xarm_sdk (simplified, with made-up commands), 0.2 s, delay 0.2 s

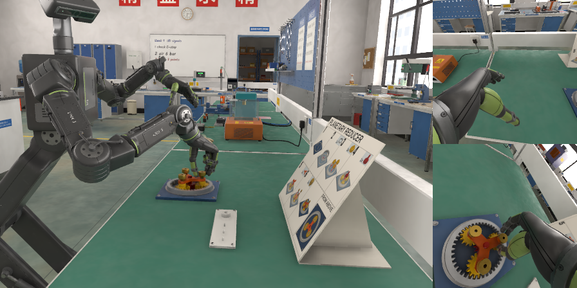R 487 -179 68, -1 0 -100, 83 55 -1, 30, tips 14 24 124, 24 69 125, 6 69 125, -10 40 60, -22 40 54. L 437 272 254, 12 -53 -84, -98 -22 -1, 96, tips 15 12 123, 21 -106 124, 4 -106 125, -13 -107 122, -28 -104 102. Base. Camera 399 -1332 399, 11 97 -20, 99 -11 2
right.set_servo_cartesian([487.1, -178.7, 67.7, -179.6, 0.0, 123.5])
right.set_gripper_position(265)
right.move_thumb(14.4, 24.2, 124.1)
right.move_index(23.9, 69.5, 125.2)
right.move_middle(6.4, 68.8, 125.2)
right.move_ring(-9.7, 40.4, 60.2)
right.move_little(-21.9, 40.1, 54.0)
left.set_servo_cartesian([437.3, 272.0, 253.8, -179.6, -33.2, -77.8])
left.set_gripper_position(850)
left.move_thumb(15.0, 12.0, 123.1)
left.move_index(21.1, -105.6, 124.2)
left.move_middle(4.0, -106.2, 125.3)
left.move_ring(-12.6, -106.9, 121.5)
left.move_little(-28.1, -104.4, 102.2)
base.move(0.0, 0.0, 0.0)

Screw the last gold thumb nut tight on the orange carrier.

right.set_servo_cartesian([487.8, -177.5, 68.0, -180.3, -0.1, 175.1])
right.set_gripper_position(259)
right.move_thumb(14.9, 25.7, 124.4)
right.move_index(23.9, 68.5, 125.2)
right.move_middle(6.3, 68.1, 125.2)
right.move_ring(-9.7, 40.4, 65.1)
right.move_little(-21.2, 39.1, 58.9)
left.set_servo_cartesian([437.9, 272.5, 253.4, -179.6, -33.2, -77.8])
base.move(0.0, 0.1, 0.0)
